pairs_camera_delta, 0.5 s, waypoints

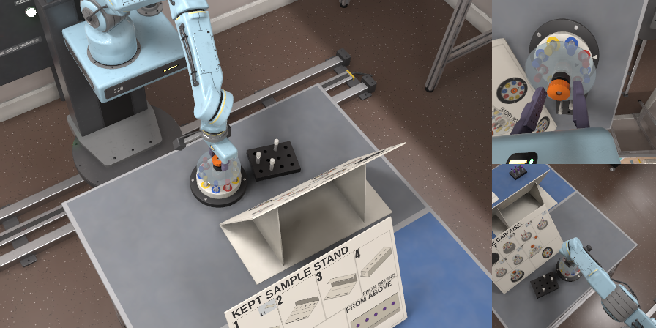R -82 -28 1636, -3 57 82, -58 -68 45, 44. Camera 1445, 3 -57 -82

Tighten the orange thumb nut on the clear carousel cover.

position x=+1 y=+2 z=-1 rotation rx=+0.0 ry=+0.1 rz=+0.1 grip=-44
